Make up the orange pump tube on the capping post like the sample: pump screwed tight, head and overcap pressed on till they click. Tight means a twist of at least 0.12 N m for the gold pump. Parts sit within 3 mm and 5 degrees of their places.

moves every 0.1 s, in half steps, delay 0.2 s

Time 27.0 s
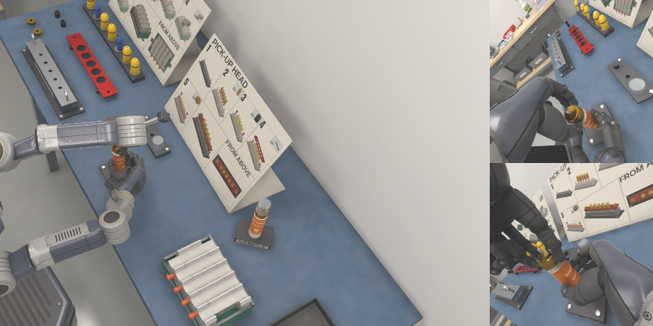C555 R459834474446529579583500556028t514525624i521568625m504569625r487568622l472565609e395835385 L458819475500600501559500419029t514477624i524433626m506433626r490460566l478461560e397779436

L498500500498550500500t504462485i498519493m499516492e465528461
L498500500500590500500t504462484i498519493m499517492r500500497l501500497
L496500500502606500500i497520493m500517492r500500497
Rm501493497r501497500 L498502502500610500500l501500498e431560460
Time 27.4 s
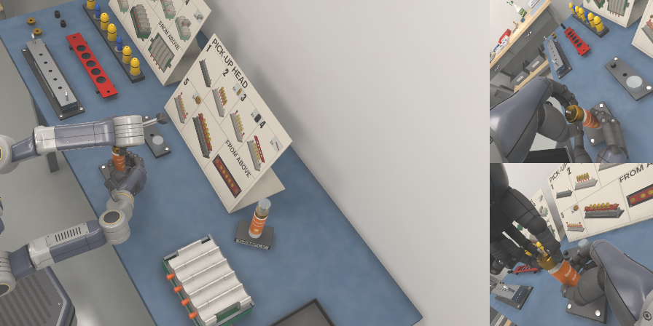C555 R459834474446529579583500556028t514525624i521568625m504569625r487568622l472565609e395835385 L458819475500600499545499411025t515474624i524434625m506435625r490460564l479461558e394782432

L498502502500610500500r500500497l501500498
L498502500500608498500l500500498
L498502500500606498500e471542507
L498502500500604500500r500499497l500500498e490538523
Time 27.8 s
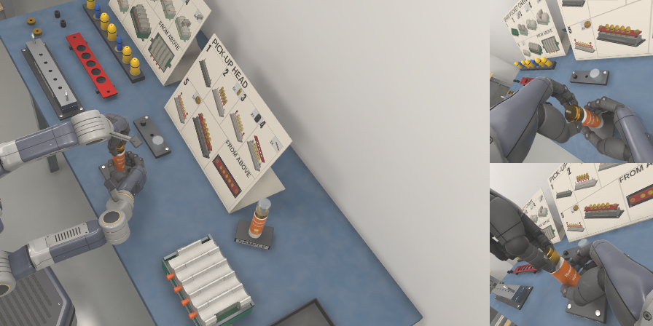C555 R459834474446529579583500556028t514525624i521568625m504569625r487568622l472565609e395835385 L458819475500600499465499406025t516474624i524434625m507435625r490460561l479460556e380795423

L498502500500604500500
L498502500500604498500
L498502498500606498500r500499499l500499498
L498502498500608500500e557484553
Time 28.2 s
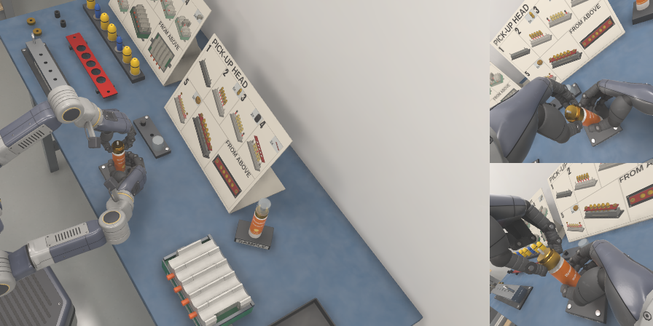C555 R459834474446529579583500556028t515525624i521568625m505569625r488568622l472565609e395835385 L458819475499600500408499460025t516474624i524434625m507435625r490460558l479460553e377802427

L498502498498610502500e567468556
L498502498498610500500t503463484r499499499l500499499
L498502498498610500500e557470577
L496500498498604500500t502470489i498516495m499514495
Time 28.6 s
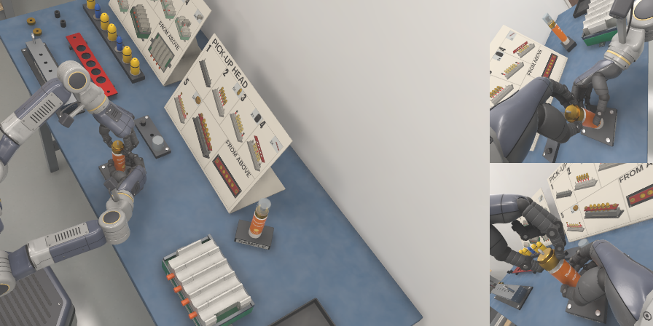C555 R459834474446529579583500556028t515525624i521568625m505569625r488568622l472565609e395835385 L458820475500600501408499540025t515474624i524434625m507435625r490459557l478459551e388799437

L496498500498568500500t501488497i499506498m500505498r501500500
Lt500501500i500499500m500499500r501501501l500501500
L496498498500504500500t500502500i500498500m500498500
Lt500503500i500497500m500497500
